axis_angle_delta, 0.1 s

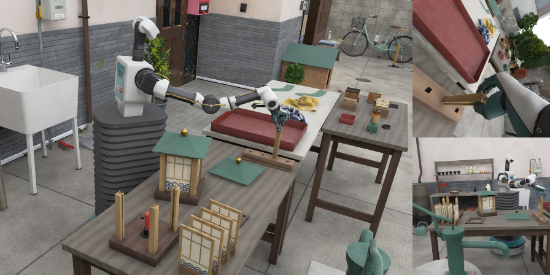R 689 -486 967, 22 -26 -94, 80 60 2, 18, tips 15 30 124, 24 64 125, 6 63 126, -10 38 59, -21 40 54. Base. Camera -661 -2027 1758, 46 79 -40, 88 -46 8

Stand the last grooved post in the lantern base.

position: 0.0 -0.1 0.8; gripper: 0.4; thumb: 0.1 1.7 -0.5; index: -0.1 -0.8 -0.2; middle: 0.0 -0.9 -0.4; ring: 0.0 0.0 0.1; little: 0.0 0.0 0.0
base: 0.0 0.0 0.0
